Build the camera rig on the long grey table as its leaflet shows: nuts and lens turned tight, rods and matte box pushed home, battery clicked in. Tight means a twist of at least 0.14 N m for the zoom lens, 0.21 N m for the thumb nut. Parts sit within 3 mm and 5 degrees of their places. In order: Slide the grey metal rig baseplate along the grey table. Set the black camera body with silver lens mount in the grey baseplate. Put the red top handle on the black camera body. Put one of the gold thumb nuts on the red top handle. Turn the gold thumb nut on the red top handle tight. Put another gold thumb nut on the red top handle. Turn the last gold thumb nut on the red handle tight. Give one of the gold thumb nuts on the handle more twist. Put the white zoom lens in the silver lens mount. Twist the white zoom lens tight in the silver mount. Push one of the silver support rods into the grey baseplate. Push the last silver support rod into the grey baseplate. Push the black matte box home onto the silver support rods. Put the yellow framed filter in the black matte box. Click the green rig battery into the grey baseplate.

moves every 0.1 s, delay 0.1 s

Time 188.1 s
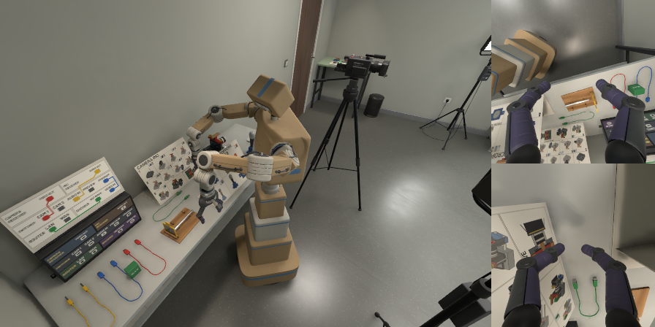C538 R419771565500600501574500433026t500478646i500521647e457676597 L470710413500600500429500429074t500545646i500455647e524631408

B507508514
B509507515
B517513526
B525519538
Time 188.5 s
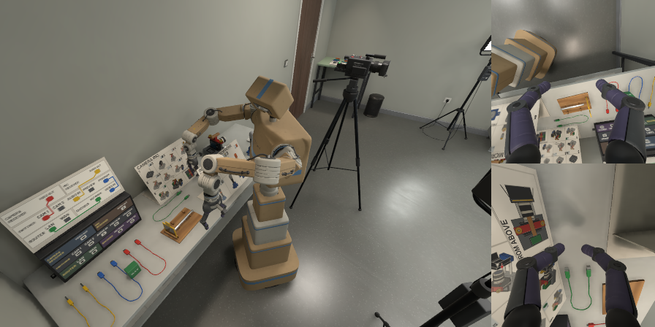C538 R415771555500600499577500437026t500478646i500521647e450676587 L474708407500600499433499426074t500545646i500455647e527631402

B531524548
B535527553
B535527553
B531525549
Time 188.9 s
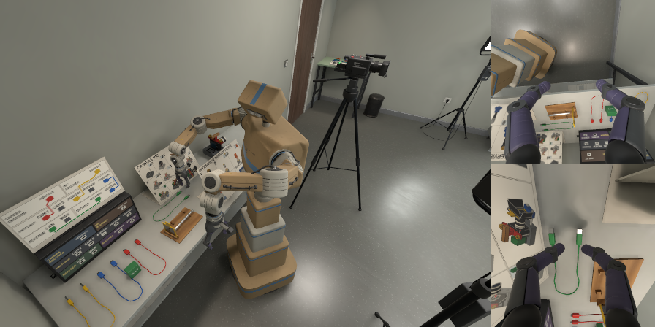C538 R401771521500600501586500448026t500478646i500521647e432676558 L481710382500600500445500417074t500545646i500455647e535631387

B525520540
B517513526
B508506512
hold
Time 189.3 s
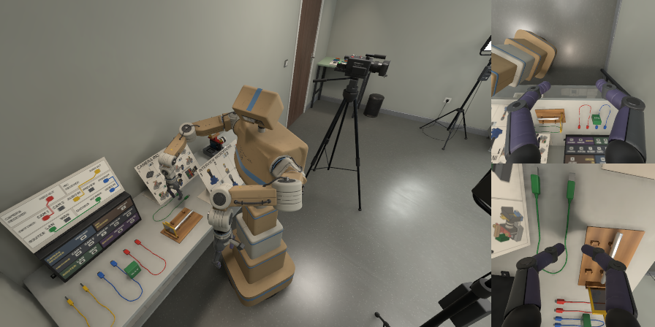C538 R397771501500600500590500456026t500478646i500521647e424676542 L488710370500600500452500412074t500545646i500455647e541631379

hold
hold
hold
hold
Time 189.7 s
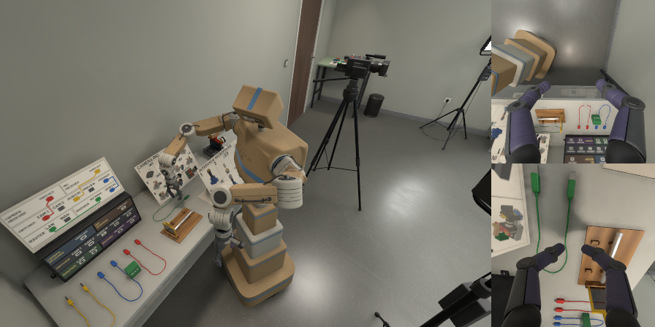C538 R397771502500600500590500456026t500478646i500521647e424676541 L488709370500600500452500412074t500545646i500455647e541631379

hold
hold
hold
R508500498
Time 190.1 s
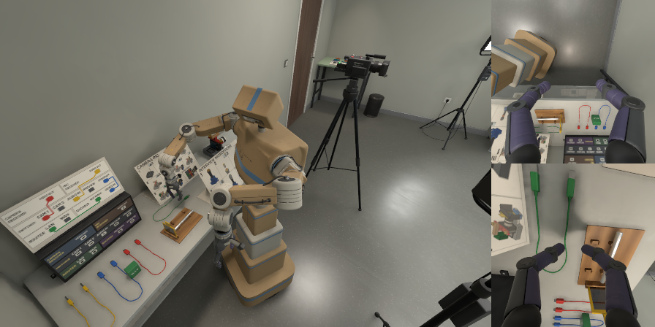C538 R397771502500600500590500456026t500478646i500521647e424676542 L488710370500600500452500412074t500545646i500455647e541631379

R518502492500501500500
R532506484
R541510478500502500500
R544517477499503500500
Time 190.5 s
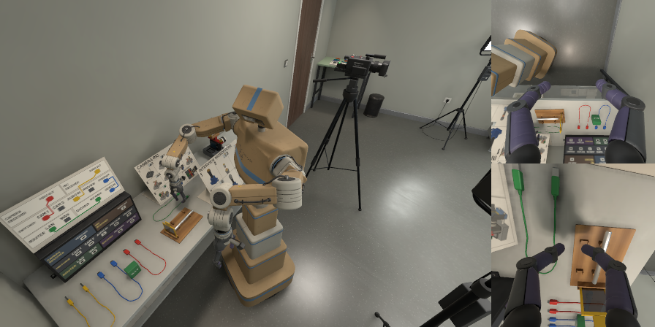C538 R408774495500600500589500454026t500478646i500521647e425678539 L488710370500600500452500412074t500545646i500455647e541631379

R540522480499503500500
R530527486
R517528492500501500500
R508523498
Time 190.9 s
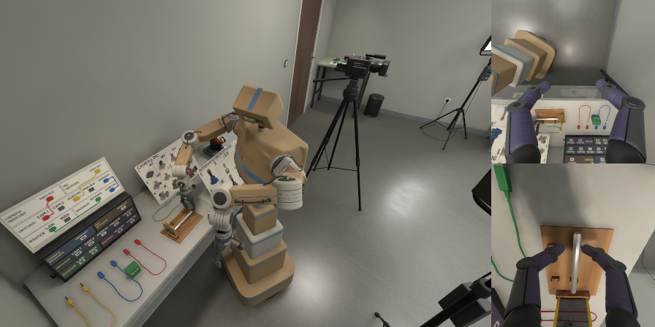C538 R420785488500600500587500452026t500478646i500521647e429687533 L488710370500600500452500412074t500545646i500455647e541631379

R503513500
R500504502
hold
hold
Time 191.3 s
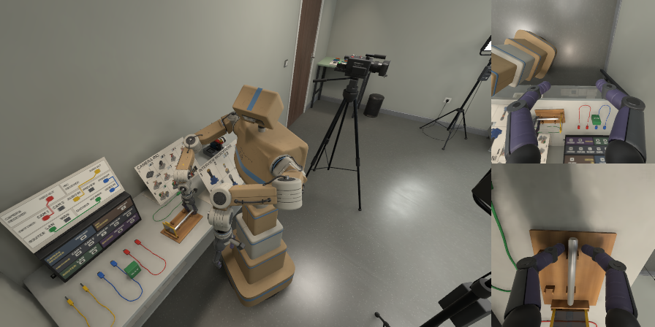C538 R420789488500600500587500451026t500478646i500521647e431689532 L488710370500600500452500412074t500545646i500455647e541631379

hold
Rt500506500i500495500
hold
Rt500506500i500494500
Rt500506500i500494500
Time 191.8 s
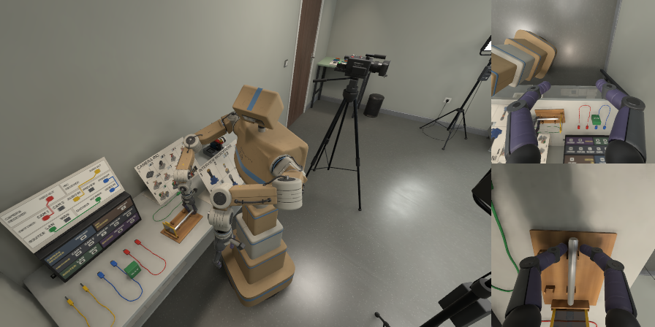C538 R420789488500600500587500451016t500484646i500517647e431689532 L488710370500600500452500412074t500545646i500455647e541631379

Rt500506500i500494500
Rt500504500i500494500
Rt500513494i500481491
Rt500524486i500465478
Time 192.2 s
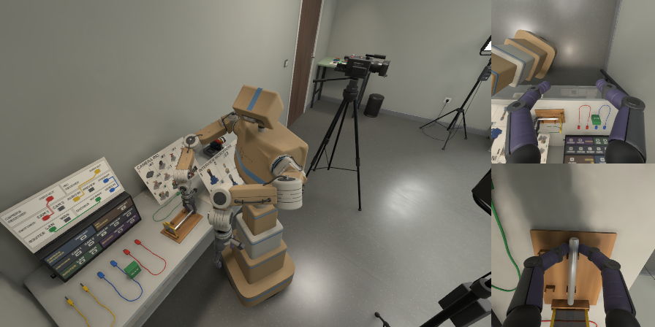C538 R420788488500600500587500451010t500487647i500514648e431689532 L488710370500600500452500412074t500545646i500455647e541631379

Rt500533477i500454464
Rt500532478i500455466
R501496501t500532479i500455466
R502492501
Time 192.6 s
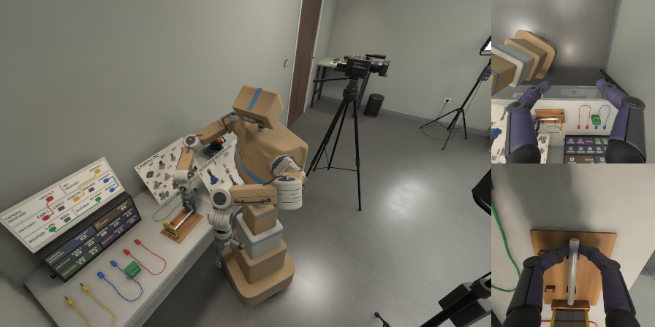C538 R420788488500600500587500451007t500489645i500513646e431689532 L488710370500600500452500412074t500545646i500455647e541631379

R500485502
R498478504
R491473509499499500500
R481474517500497500500
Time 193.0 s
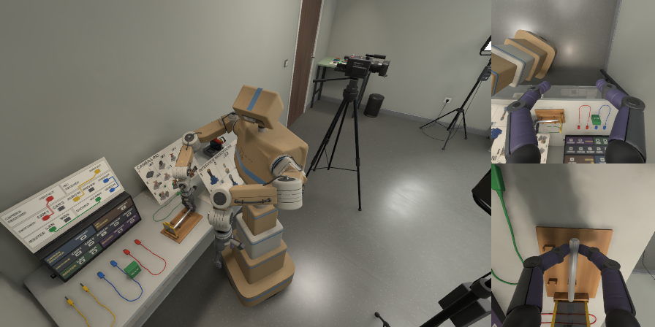C538 R419781489499600500588500452007t500489645i500513646e428684536 L488710370500600500452500412074t500545646i500455647e541631379

R469477526500497500500
R460482533500497499500
R456486536500497499500
R455489536500496500500
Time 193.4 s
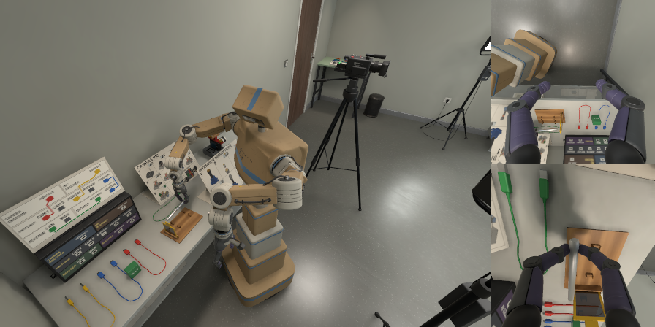C538 R403773501500600500590499456007t500489645i500513646e424678545 L487710370500600500452500412074t500545646i500455647e541631379

R463491530
R473493522500498501500
R486495513
R495497506
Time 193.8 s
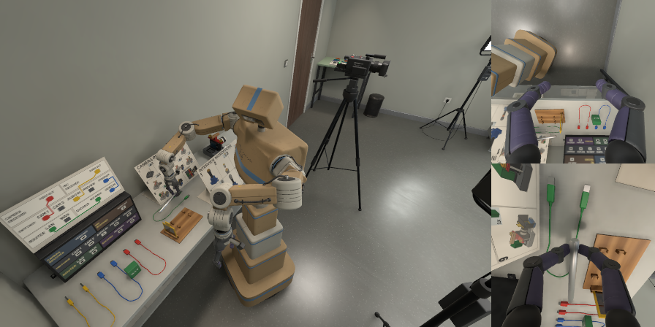C538 R391771510500600500591500459007t500489645i500513646e423676548 L487710370500600500452500412074t500545646i500455647e541631379

hold
hold
hold
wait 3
R502498500
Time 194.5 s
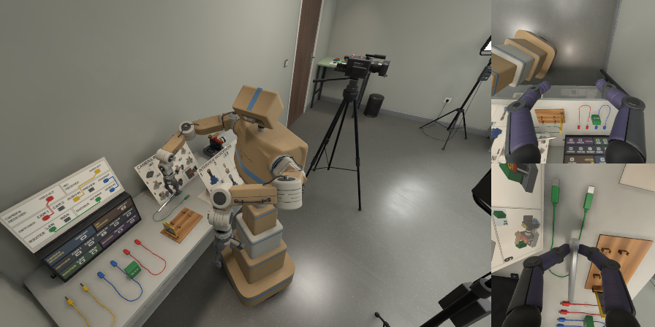C538 R391771510500600500591500459007t500489645i500513646e423676548 L487710370500600500452500412074t500545646i500455647e541631379

hold
hold
R501499502
hold
Rt500531481i500454465 B494496497
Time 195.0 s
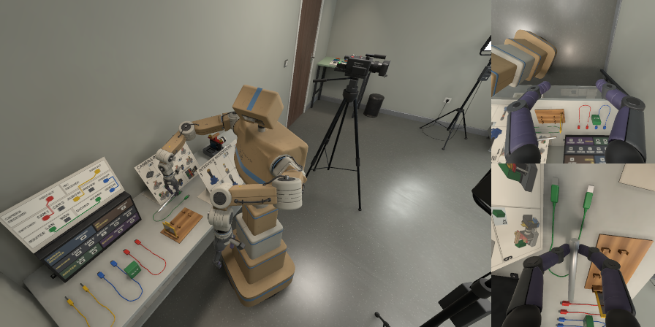C538 R391771510500600500591500459007t500489645i500513646e423676547 L488710370500600500452500412074t500545646i500455647e541631379

B482489491
R503498504499500500500 B469481485
B458474479
B452470476
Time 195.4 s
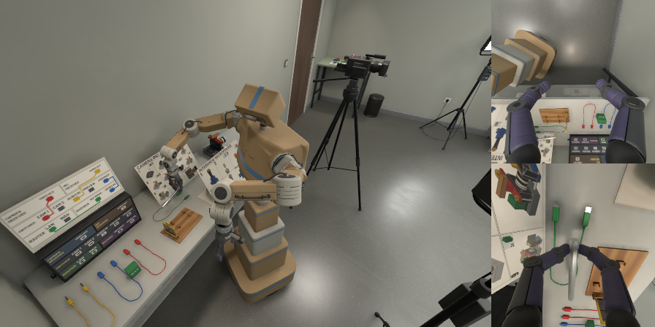C538 R398771527500600500589500455007t500489645i500513646e431676565 L489709383500600500448500414074t500545646i500455647e543631390

R502498502 B447468474
B447468474
B452471476
B459475479
